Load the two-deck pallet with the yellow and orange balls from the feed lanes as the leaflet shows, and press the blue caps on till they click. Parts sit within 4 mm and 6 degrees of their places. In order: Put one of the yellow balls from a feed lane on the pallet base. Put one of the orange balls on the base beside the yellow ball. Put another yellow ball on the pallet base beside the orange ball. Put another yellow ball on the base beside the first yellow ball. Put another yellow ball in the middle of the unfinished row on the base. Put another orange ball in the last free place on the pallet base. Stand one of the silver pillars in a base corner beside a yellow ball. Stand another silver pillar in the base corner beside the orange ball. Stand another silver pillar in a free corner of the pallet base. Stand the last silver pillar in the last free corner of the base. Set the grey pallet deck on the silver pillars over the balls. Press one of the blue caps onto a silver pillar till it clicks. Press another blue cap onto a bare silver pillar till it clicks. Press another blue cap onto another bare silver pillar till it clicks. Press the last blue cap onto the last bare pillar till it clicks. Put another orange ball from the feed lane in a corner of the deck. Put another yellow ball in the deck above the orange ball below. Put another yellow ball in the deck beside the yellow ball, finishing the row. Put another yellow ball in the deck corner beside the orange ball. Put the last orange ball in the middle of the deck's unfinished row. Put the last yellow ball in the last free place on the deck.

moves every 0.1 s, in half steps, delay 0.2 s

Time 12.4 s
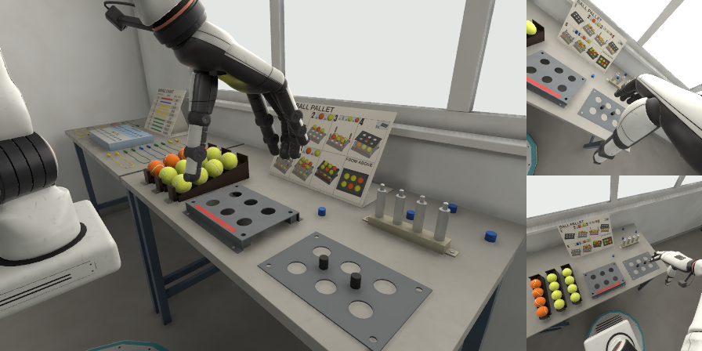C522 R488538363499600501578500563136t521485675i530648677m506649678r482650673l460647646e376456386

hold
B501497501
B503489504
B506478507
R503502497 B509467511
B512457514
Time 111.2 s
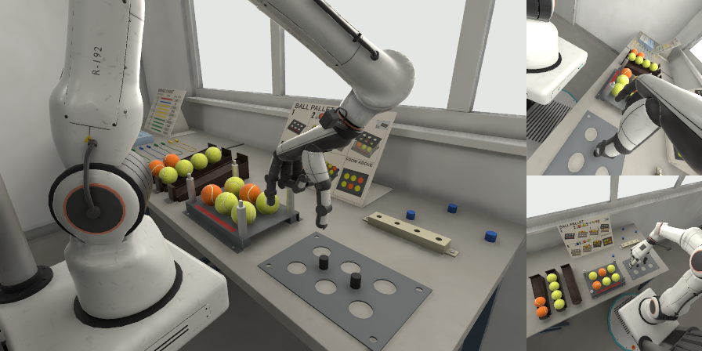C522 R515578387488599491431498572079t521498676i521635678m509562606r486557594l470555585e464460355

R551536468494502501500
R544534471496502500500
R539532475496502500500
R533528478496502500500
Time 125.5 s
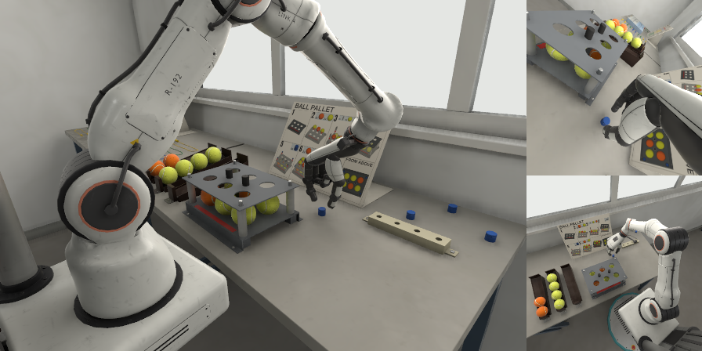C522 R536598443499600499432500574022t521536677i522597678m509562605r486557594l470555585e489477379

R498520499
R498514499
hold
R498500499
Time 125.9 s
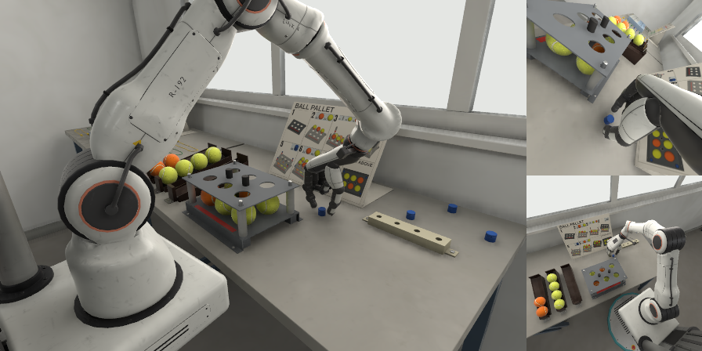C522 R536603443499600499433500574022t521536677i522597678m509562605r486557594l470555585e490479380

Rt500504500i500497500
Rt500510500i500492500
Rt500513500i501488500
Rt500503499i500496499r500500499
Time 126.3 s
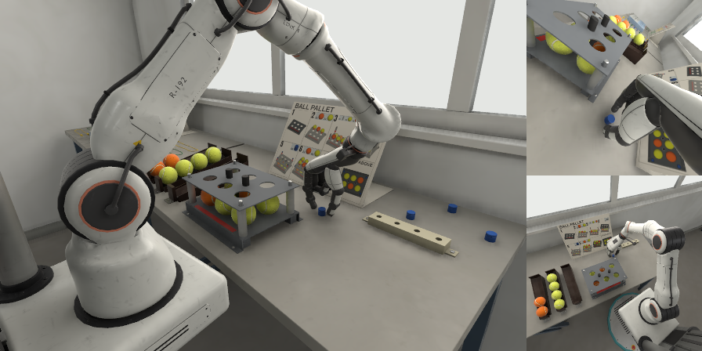C522 R535603443499600499433500574016t522540677i522593678m509562605r486557594l470555585e490479380

Rt500508498i501491498m500500497r500500497l500501497
Rt501514496i502486496m500499495r500500496l501500496
R498496499t501517495i502485495m500500495r500500496l501501496
R498484499m500500495r500500496l501501496
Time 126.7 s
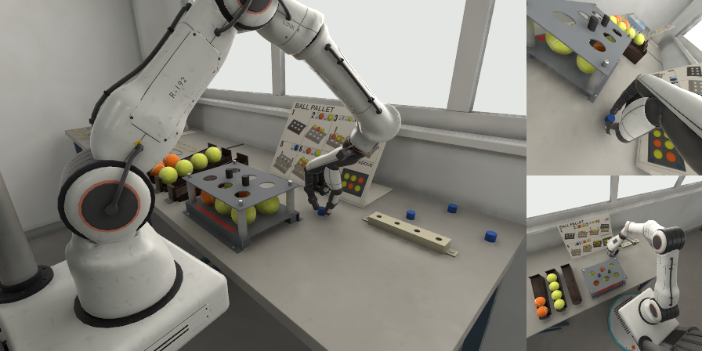C522 R535603443499600499433500574005t522547676i522585678m509562602r486557591l470556582e490479380

R498470499t501517495i502485495m500500496r500500496l501501496
R495452497t501516495m500500496r500501496l500501497
R489436495m500500496r500501496l500501497
R478422491m500500496r499501496l500501497
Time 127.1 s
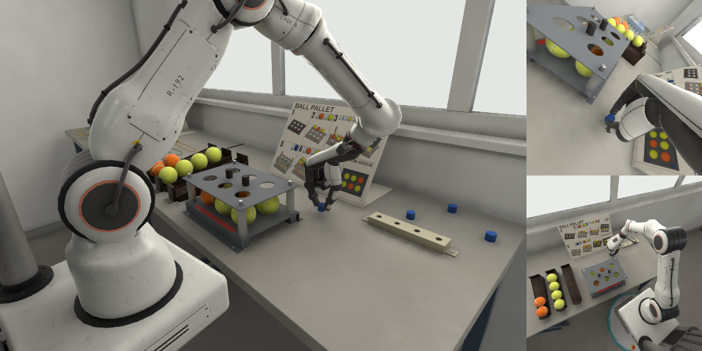C522 R535597443499600500432500574004t522548676i522586677m509562597r486557586l470557577e488476378

R464418487m500500496r499501496l500501497
R450418483500500500500m500500496l500501497
R441428477m500501496r500502498l500501498
R438440475
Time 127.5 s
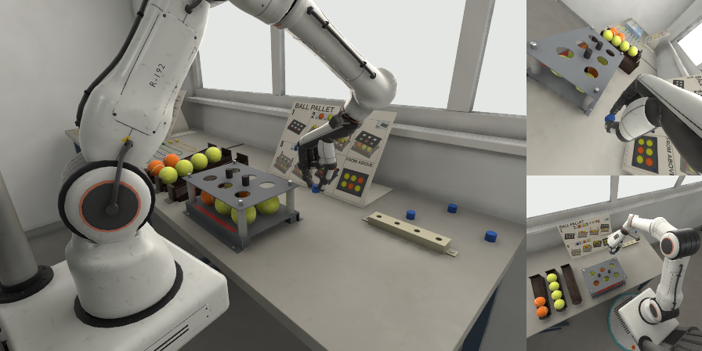C522 R530582441500600500433500574004t522548676i522586677m509562592r486558581l469558574e480470374

R439452476
R448470482m500501499r499502499
R457486485
R476504490
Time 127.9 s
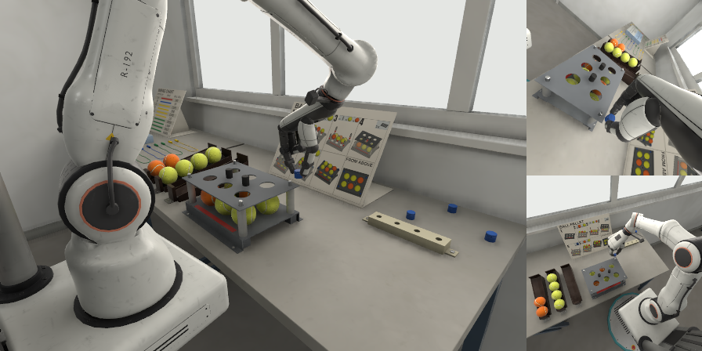C522 R517570436501600500433500574005t522548676i522586677m509563589r486560580l469559572e465462366

R492514495
R498512499
hold
R498498499
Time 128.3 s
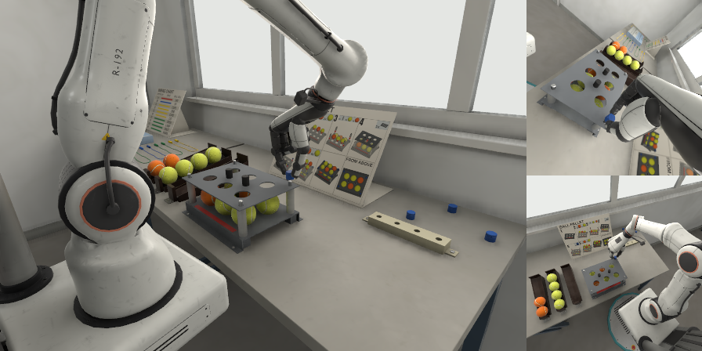C522 R512572434500600500433500574005t522548676i522586677m509564589r485561580l469559572e461460364

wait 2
R500500500
R502500501
R502502501
R500506500
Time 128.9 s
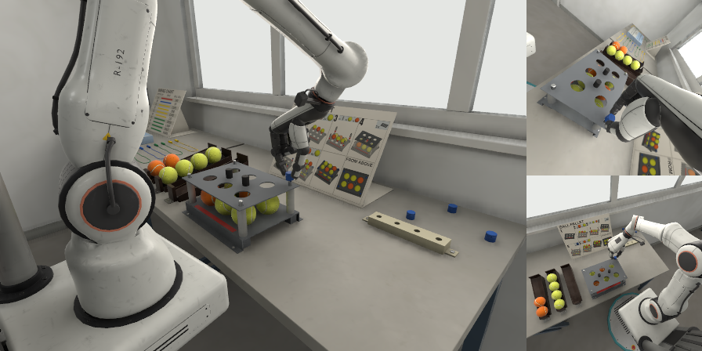C522 R512572434499600500433500574005t522548676i522586677m509564589r485561580l469559572e462460364

R498508499
R499510497
R499508497
R498508499
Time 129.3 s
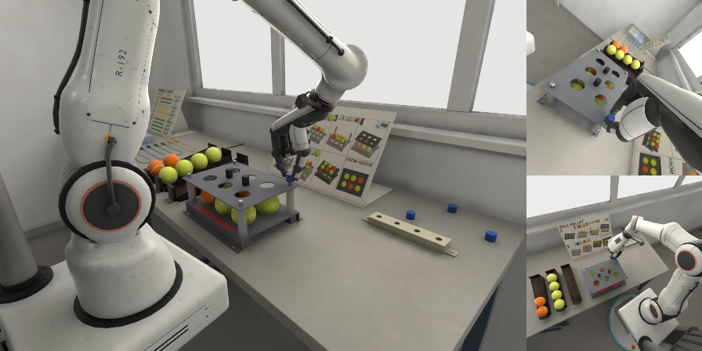C522 R512573435499600500432500574005t522548676i522586677m509564589r485561580l469559572e463461365

R498504499
hold
hold
Rt501519494i503480493m500500501
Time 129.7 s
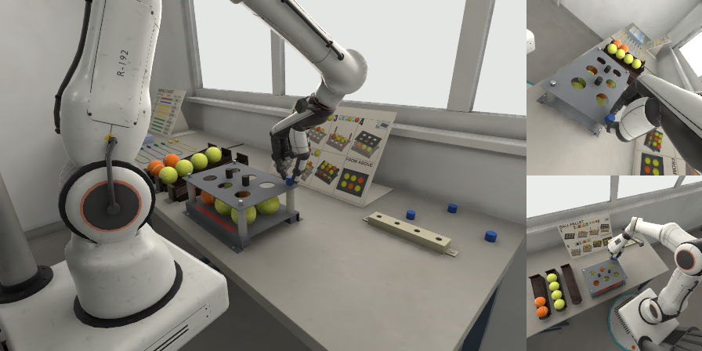C522 R512575435499600500432500574005t522548676i522586677m509564589r485561580l469559572e463461365

R500502500t503530489i506470488
R500506500t503532487i506468486
R499510497t503532487i504467486
R498510496t505532488
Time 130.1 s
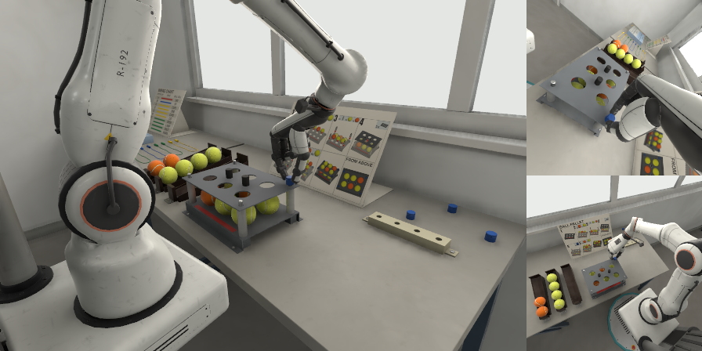C522 R513575435499600500433500574004t521549676i526585678m510564589r485561580l469559572e464461366

R498512499t508531488
R498516499t513531489
R499518497t516531488i496470486
R499520497
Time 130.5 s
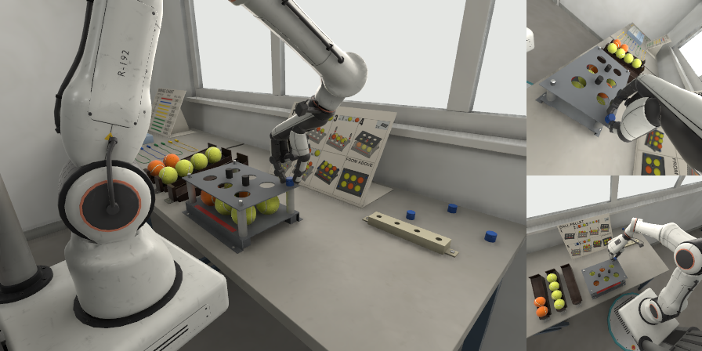C522 R512576435499600500433499574000t514552674i533582677m510564589r485561580l469559572e464461366

R501520498t512531488i499470486
hold
hold
hold
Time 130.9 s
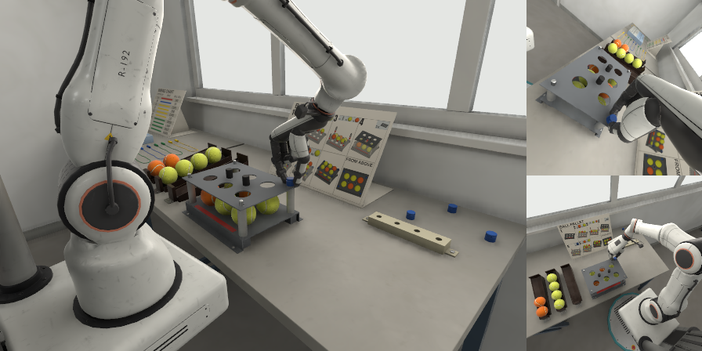C522 R512577435499600500433499574002t515550675i530581677m510564589r485561580l469559572e464461366

hold
R498506496t510524492i494475488
R499500494t503508498i496492497
R499498497t501499500i499502500
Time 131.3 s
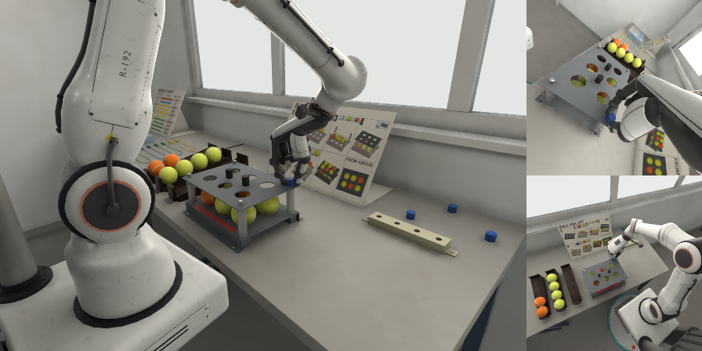C522 R513578435499600500433499574000t513551674i535579676m510564589r485561580l469559572e464461366

Rt502498500
Rt503498500i501502500
Rt502498500i500502500
Rt504493501i497507501m500499505r500498503l501498503
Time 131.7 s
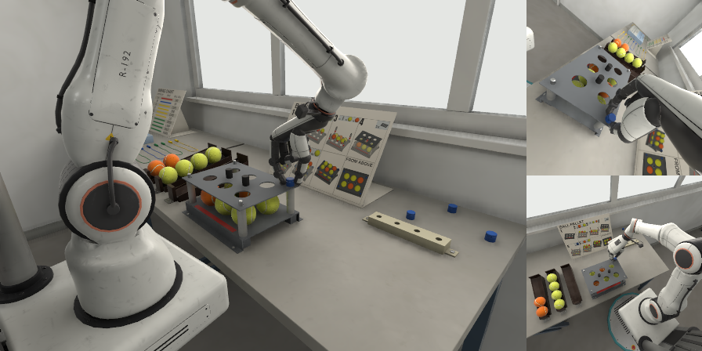C522 R512577435499600500433500574002t512549674i536581676m510564589r485561580l469559572e464461366

R499496497t507489502i492513502m500499508r501496505l500498505
R499484497t506489502i488518502m499500508r501496506l501496505
R501468498500502500500t504494501i489514501m499500508r500499508l501498507
R508450495500508500500i494503500m500499507r500500506l501500505
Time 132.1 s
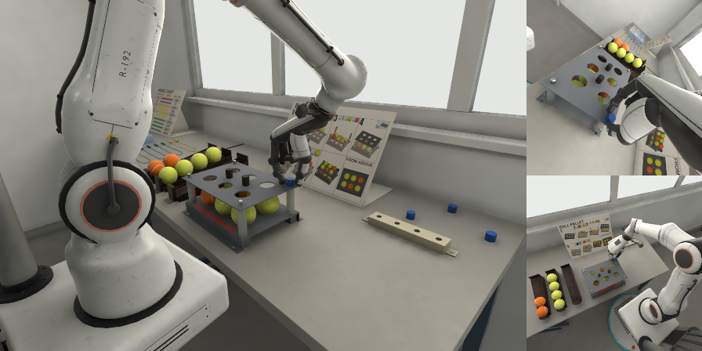C522 R513577435499600500432500574017t518540676i530592678m509563596r486558584l469557576e464461366

R521440492500512500500t501500500i498497500m500500503r500501505l500501504
R547438485500518500500t501500500m500500502r500500503l501500503
R570448478500524500500m500500502r500500503
R587468474500528500500
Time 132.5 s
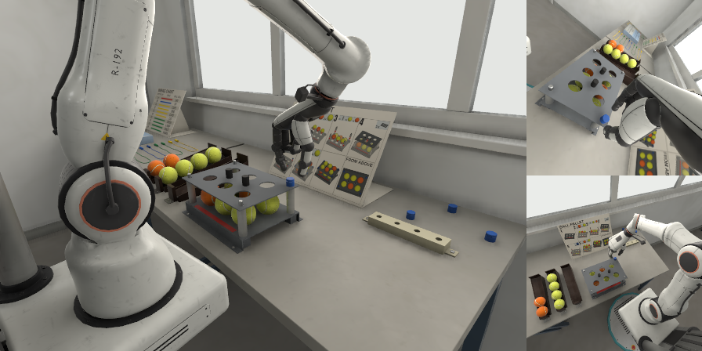C522 R516566434500600500438500578024t520536676i521599678m509563603r486557592l469556583e460459362

R595488472500528500500
R596504470500528500500m500500501
R598514471498530499500
R595522472498530499500
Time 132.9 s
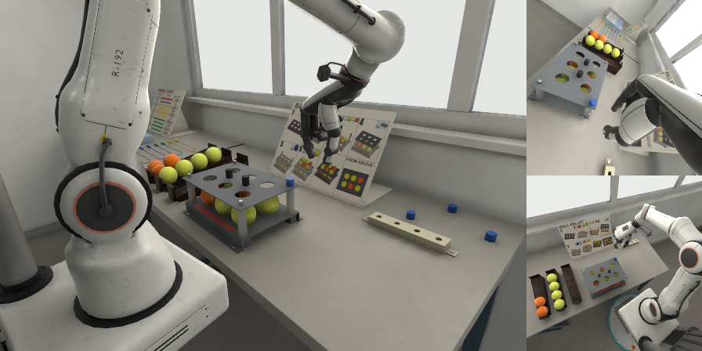C522 R536560428499600500455499590023t521536676i521598678m509562605r486557594l470555584e468462362

R598526471499530497500
R596530470500530496500
R593532471500530496500
R593534471500530496500
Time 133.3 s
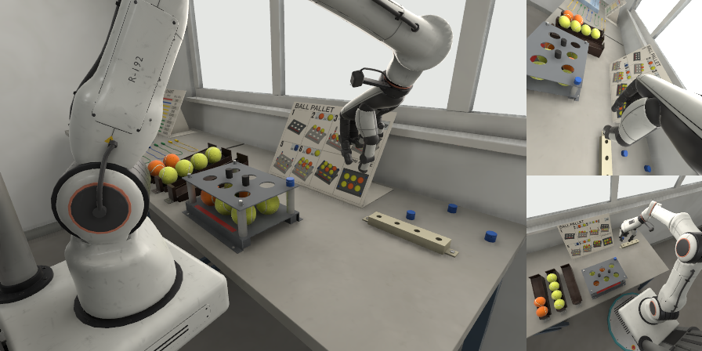C522 R557565423498600500477500597023t521536676i521598678m509562605r486557594l470555584e480467362

R592536473500528496500
R592536473500528496500
R592536473500528496500
R592536473500530496500
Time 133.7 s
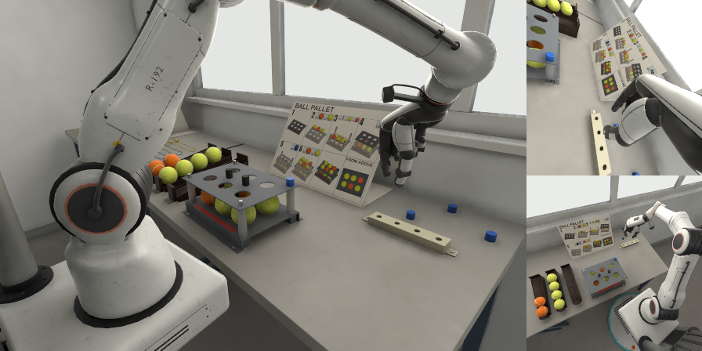C522 R578572417498600500498500600023t521536676i521598678m509562605r486557594l470555584e492474362

R592538473500530496500
R591538474500528496500
R591540474500528496500
R587538477500528496500
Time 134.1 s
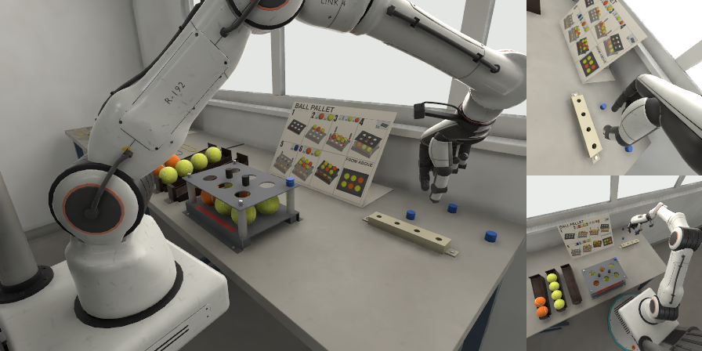C522 R599580412498600500521500598023t521536676i521598678m509562605r486557594l470555584e504485361

R584538479500528496500
R574536483500524496500
R563532485499520494500
R551528489499518494500
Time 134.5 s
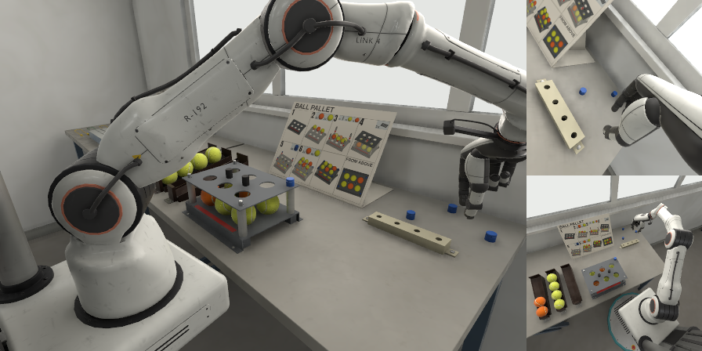C522 R616588407497600500538501592023t521536676i521598678m509562605r486557594l470555584e512495360

R541524495500514496500
R527520498500510496500
R513516501
R505506503
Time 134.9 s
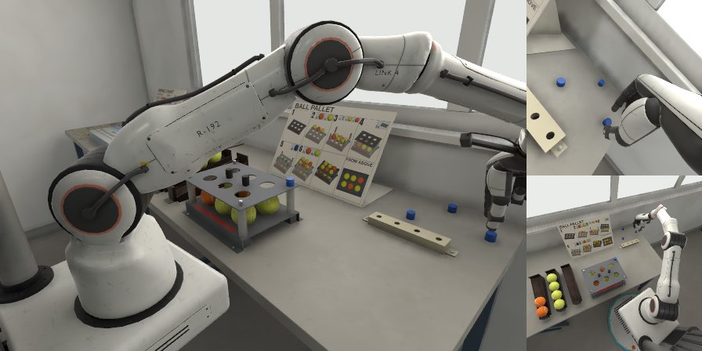C522 R628594405498600500550501587023t521536676i521598678m509562605r486557594l470555584e518505360

hold
hold
hold
R497500501500502500500
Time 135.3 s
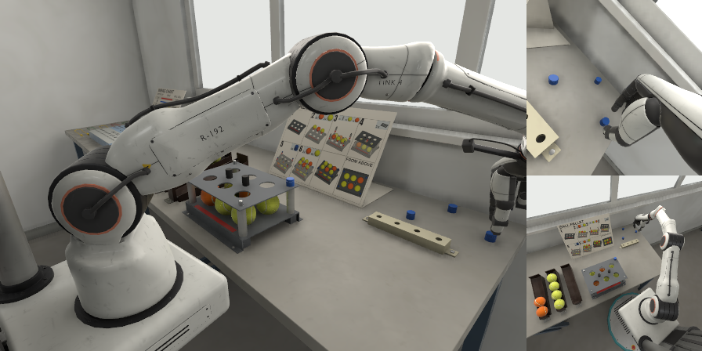C522 R631597405499600500552500586023t521536676i521598678m509562605r486557594l470555584e519507360

hold
R496506500
R496516500
R497524498
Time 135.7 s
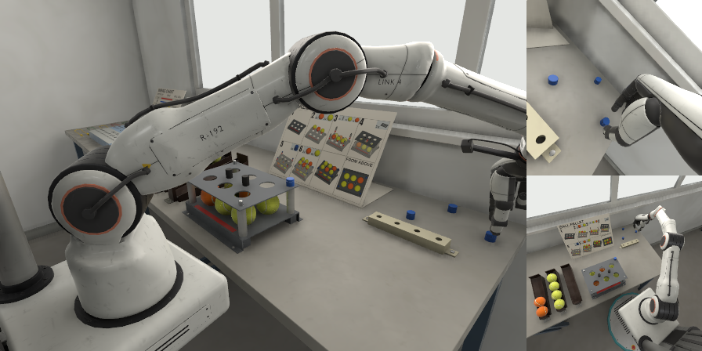C522 R631597405499600500552500585023t521536676i521598678m509562605r486557594l470555584e519507360

R498524499
R497518501
R497512501
hold
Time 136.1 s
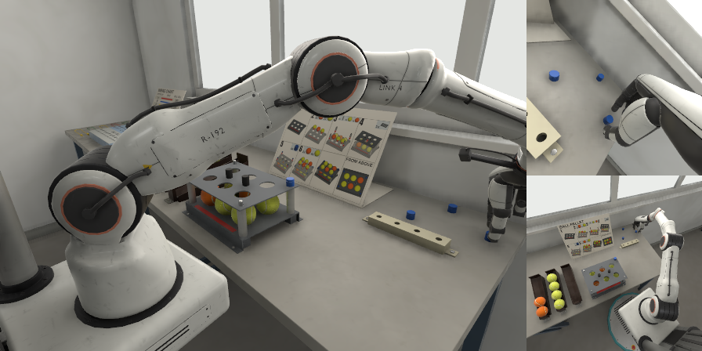C522 R630602405499600500552500585023t521536676i521598678m509562605r486557594l470555584e520509361

hold
Rt500502500i500496499
Rt500508500i500490500
Rt500511500i500488500
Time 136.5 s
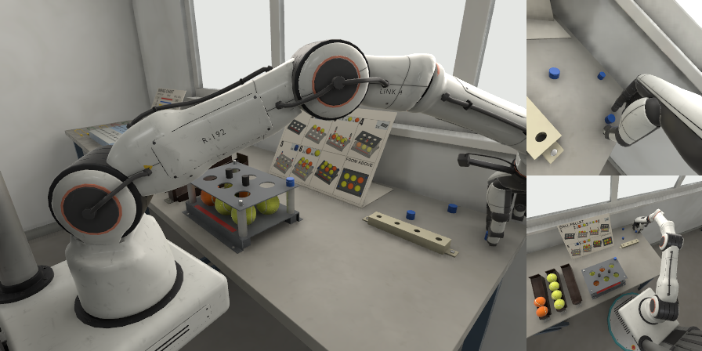C522 R630604405499600500552500585023t521536676i521598678m509562605r486557594l470555584e520509361

Rt500510500i500493500
Rt501504499i501495498m500500499r500500499
Rt501508498i502490497m500500496r500500496l500501497
Rt502514495i503484495m500499495l501500496
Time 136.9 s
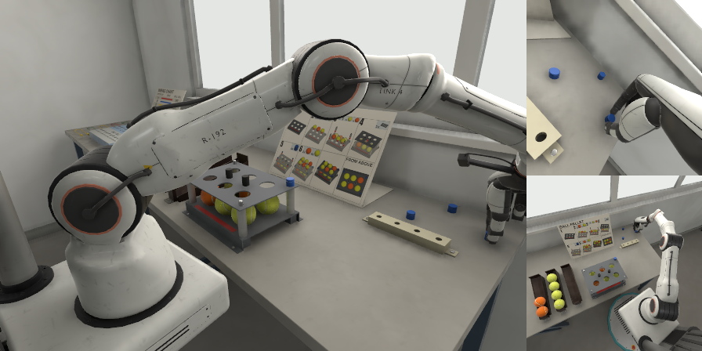C522 R630604405499600500552500585007t521546677i522587678m509562605r486557594l470555584e520509361

Rt501516495i502485495m500500495r500500496l501501496
R496496500i502485495m500500495r500500496l501501496
R491486499500498500500t502515496m500500496r500500496
R483474497500494500500m500500496r499501496l500501497
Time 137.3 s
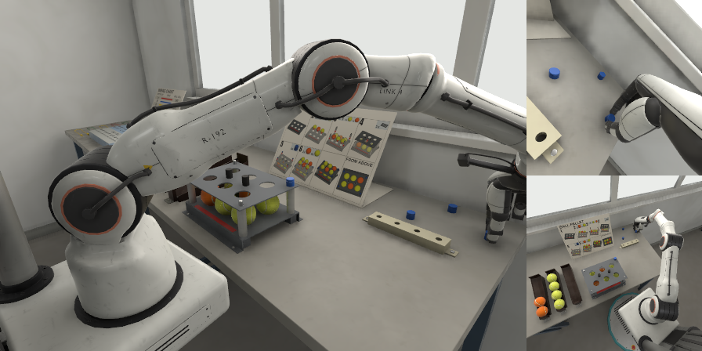C522 R630604405499600500552500585005t521547676i522585677m509562600r486557589l470556580e520509361

R460468496500490500500m500500496r499501496l500501497
R437468496500484500500m500500496r500501496l500501497
R416466499500480500500m500500496r500501496l500501497
R406466500500476500500m500501496
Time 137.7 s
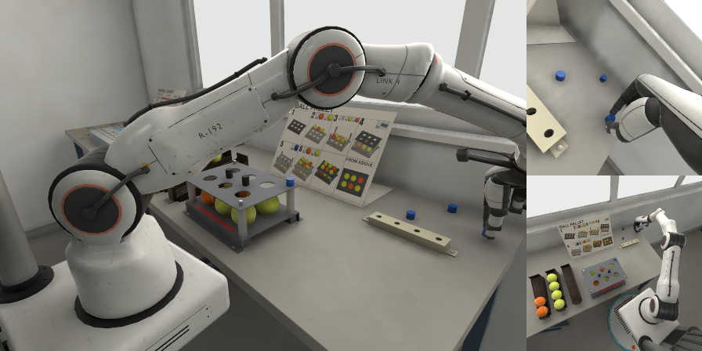C522 R624599404499600500548500588005t521547676i523585677m510563594r486558584l470558575e515500360

R397470502499474502500r499502498l500501498
R395472503500474504500
R395472503500474504500
R396472504500474504500t503516495r500502499
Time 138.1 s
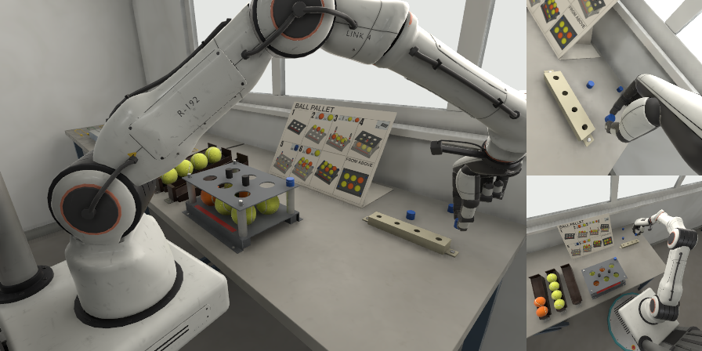C522 R607593404501600500534499594006t521547676i523585677m510563590r486559580l469559573e506487359

R394474505500474504500
R394474505500474504500
R394474505500472504500
R396476504498474503500
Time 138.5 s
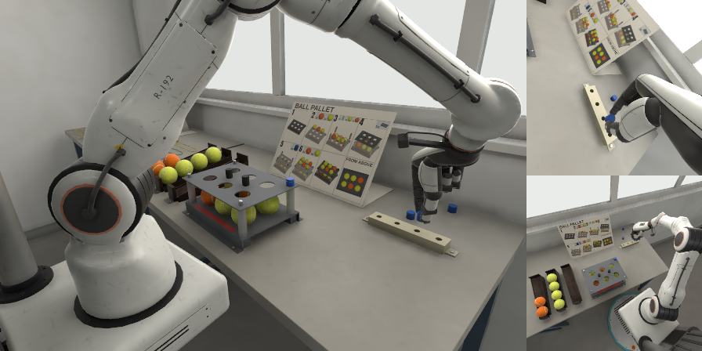C522 R581587405501600501513499599005t521547676i522585677m510564590r486561579l469560572e490472357

R396476504497474505500
R394476504499472506500
R396476504500474504500
R396476504500474504500
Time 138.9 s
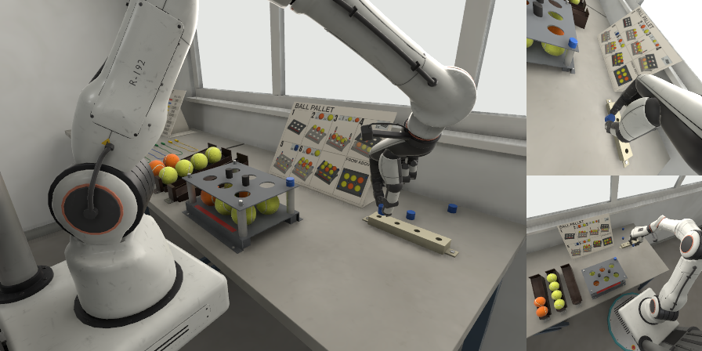C522 R558582405501600500493500600005t521547676i522585677m510564590r486561579l469560572e476464357

R396476504500474504500
R396478504500474504500
R394478504500474504500
R394478504500474504500
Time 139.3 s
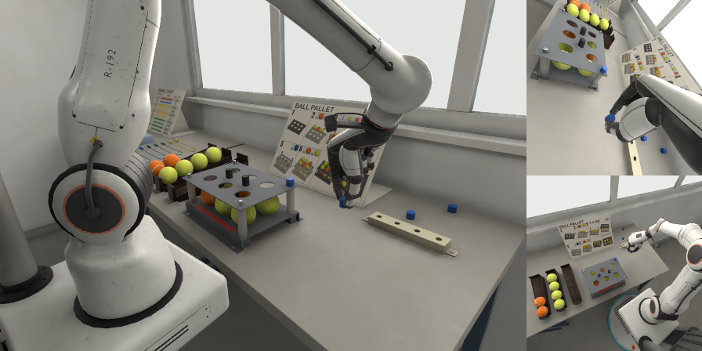C522 R539578406501600500476500597005t521547676i522585677m510564590r486561579l469560572e465460356

R396478504498474503500
R396478504498474503500
R396480504499474506500
R396482504499474506500
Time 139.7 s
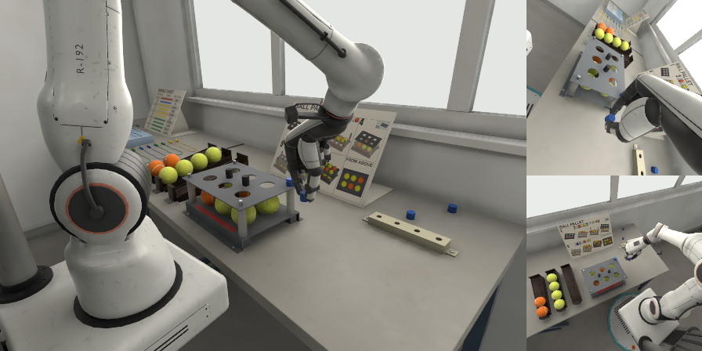C522 R513572407502600500455501590005t521547676i522585677m510564590r486561579l469560572e444456352

R408486504500476504500
R415490504500478504500
R430496503500482504500
R445504501500486504500
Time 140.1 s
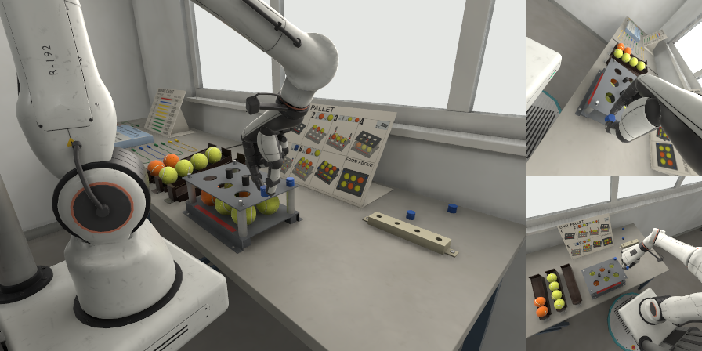C522 R494569407501600500441501581005t521547676i522585677m510564590r486561579l469560572e433456347

R468510502500492504500
R487516502
R497510501
hold
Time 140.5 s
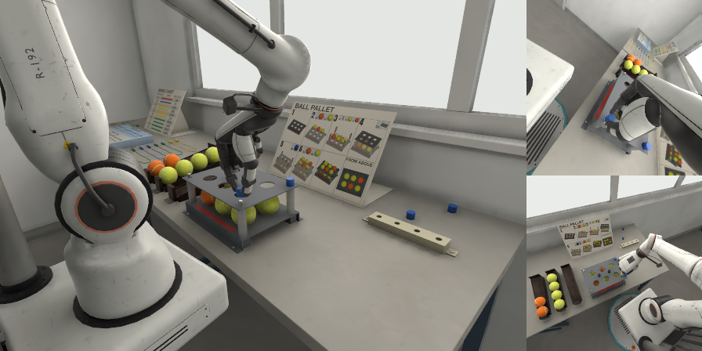C522 R481570407500600499433501574005t521547676i522585677m510564590r486561579l469560572e428457344

hold
R501500498
hold
Ri502486496
R502500501
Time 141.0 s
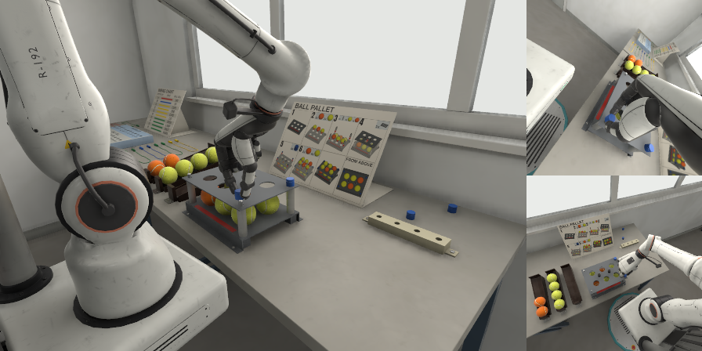C522 R481571407499600499433500574005t521547676i522585677m510564590r486561579l469560572e428457344

hold
hold
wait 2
R502500501
R502502501
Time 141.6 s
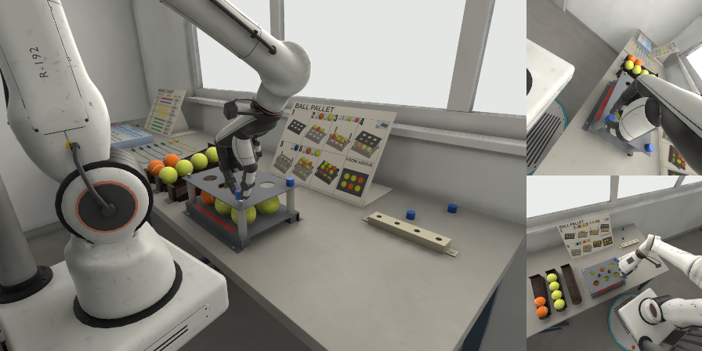C522 R481571408499600499433500574005t521548676i522585678m510563590r486561579l469560572e429457345

R503506499
R501510498
R500510500
R500508500
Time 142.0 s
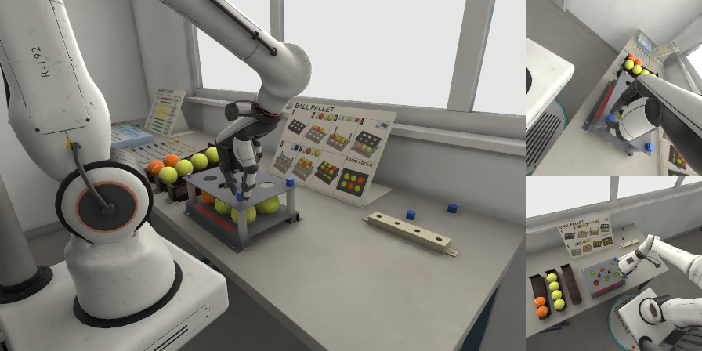C522 R482573408499600499433500574005t521548676i522585678m510563590r486561579l469560572e430457345

R500508500
R500506500
R501504498
hold
